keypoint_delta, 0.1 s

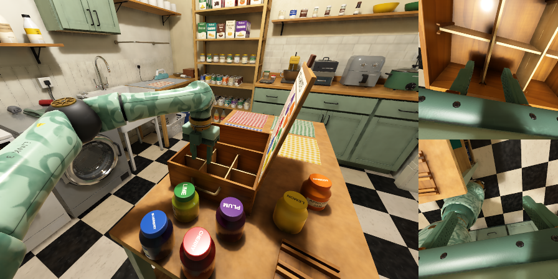R 409 213 -21, -2 100 -5, 91 0 -42, 110. L -27 329 446, 0 100 0, 91 1 -43, 47. Base. Head 25 30. Camera 449, 0 50 87, 100 0 0

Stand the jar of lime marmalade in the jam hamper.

R500500500 L492478476510500494488499504 B500500500
